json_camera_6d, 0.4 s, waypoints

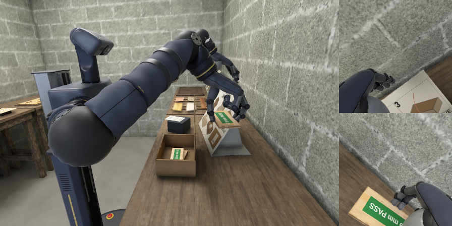R 158 12 516, 5 95 31, 100 -5 -1, 51, tips 15 14 124, 24 80 125, 7 80 125, -10 42 56, -22 42 51. L 251 -145 837, 4 95 31, -100 3 5, 96, tips 15 12 123, 21 -106 124, 4 -106 125, -13 -107 122, -28 -104 102. Base. Camera 475, -4 -95 -31
{"right": {"position": [0.158, 0.012, 0.516], "rotation": [-0.006, -0.309, 0.951, 0.999, -0.051, -0.011], "gripper": 0.051, "thumb": [0.015, 0.014, 0.124], "index": [0.024, 0.080, 0.125], "middle": [0.007, 0.080, 0.125], "ring": [-0.010, 0.042, 0.056], "little": [-0.022, 0.042, 0.051]}, "left": {"position": [0.251, -0.145, 0.837], "rotation": [-0.038, 0.308, -0.951, -0.998, 0.029, 0.049], "gripper": 0.096, "thumb": [0.015, 0.012, 0.123], "index": [0.021, -0.106, 0.124], "middle": [0.004, -0.106, 0.125], "ring": [-0.013, -0.107, 0.122], "little": [-0.028, -0.104, 0.102]}, "base": [0.000, 0.000, 0.000]}

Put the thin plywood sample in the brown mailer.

{"right": {"position": [0.041, 0.002, 0.587], "rotation": [0.042, -0.313, 0.949, 0.998, -0.028, -0.054], "gripper": 0.036, "thumb": [0.016, 0.029, 0.122], "index": [0.024, 0.073, 0.124], "middle": [0.006, 0.072, 0.123], "ring": [-0.011, 0.043, 0.056], "little": [-0.022, 0.042, 0.051]}, "left": {"position": [0.251, -0.145, 0.837], "rotation": [-0.038, 0.308, -0.951, -0.998, 0.030, 0.050], "gripper": 0.096, "thumb": [0.015, 0.012, 0.123], "index": [0.021, -0.106, 0.124], "middle": [0.004, -0.106, 0.125], "ring": [-0.013, -0.107, 0.122], "little": [-0.028, -0.104, 0.102]}, "base": [0.000, 0.000, 0.000]}
